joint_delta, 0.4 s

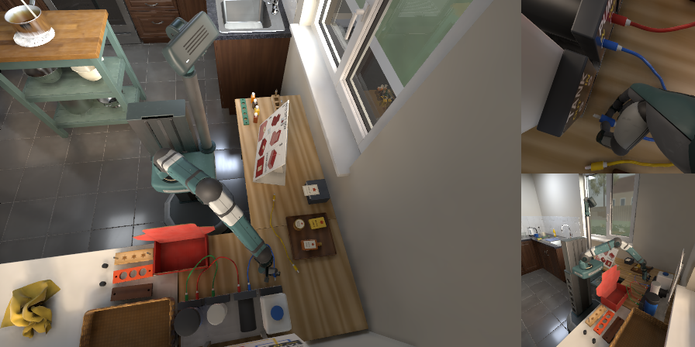R joints -39 58 75 29 153, 598 442 797, 41 69 -60, -16 -60 -79, 2, tips 18 33 107, 18 55 109, 7 45 63. Torso joints 596. Base. Camera 640 282 2037, -43 12 -89, 15 99 6

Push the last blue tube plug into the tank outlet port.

R511510483501530498t498501497i502492495m500500501 B500500500
